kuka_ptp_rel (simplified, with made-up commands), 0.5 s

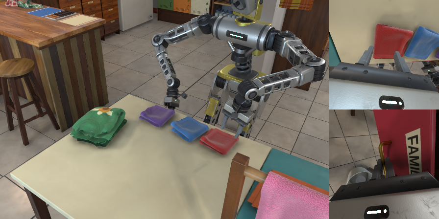R joints 46 56 -95 107 -165 31 -14, 415 -173 723, 51 35 -78, 81 11 58, 10. L joints 92 45 -100 79 -80 74 31, 537 241 930, 6 -18 -98, -3 -98 17, 58. Torso joints 414. Base. Camera 1413 631 1659, -63 -54 -56, -65 76 1

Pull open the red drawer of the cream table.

R: PTP_REL {A1 -18.83, A2 2.52, A3 18.59, A4 4.99, A5 -0.04, A6 3.02, A7 -9.81}
R: GRIP(0.0)
L: PTP_REL {A1 -0.03, A2 -0.02, A3 0.00, A4 -0.06, A5 0.01, A6 -0.01, A7 -0.04}
